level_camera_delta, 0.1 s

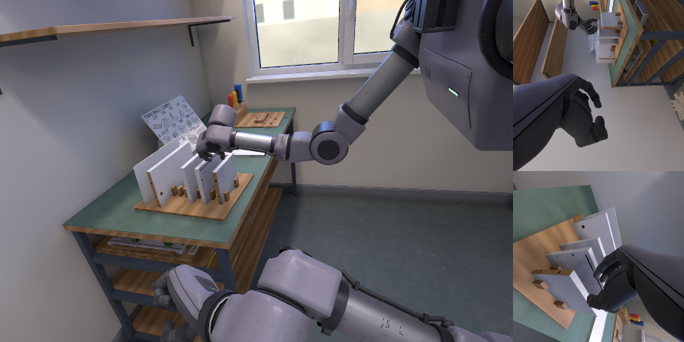R -195 419 923, 18 82 54, -96 4 26, 33, tips 15 23 124, 23 71 125, 5 71 125, -13 71 122, -33 72 109. L -188 392 281, -82 57 0, 14 21 -97, 6, tips 16 -31 108, 22 -62 110, 5 -43 74, -11 -40 66, -27 -38 59. Base. Camera 1417, -5 47 88, 99 11 0

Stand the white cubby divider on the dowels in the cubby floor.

R500522501500500500499t500500500i500500500m500500500r500500500l500501500 L500500500500500500501t500501500i500500500m500500500r500500500l500500500 B500500500
